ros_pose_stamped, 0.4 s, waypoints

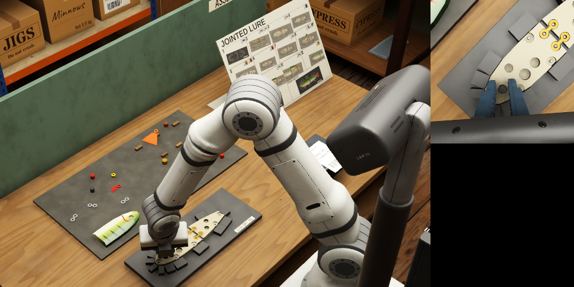R 451 168 45, 21 -19 -96, -65 -76 1, 16. Base. Camera -351 843 1312, 52 -55 -66, -73 -69 0
pose: {position: {x: 0.4514, y: 0.1683, z: 0.0451}, orientation: {x: 0.929, y: -0.341, z: 0.132, w: 0.055}}
gripper: {position: 0.0164}
base: {forward: 0.0000, left: 0.0000, turn_left: 0.000}

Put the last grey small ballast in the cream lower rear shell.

pose: {position: {x: 0.4917, y: 0.1642, z: 0.0745}, orientation: {x: 0.930, y: -0.337, z: 0.132, w: 0.054}}
gripper: {position: 0.0284}
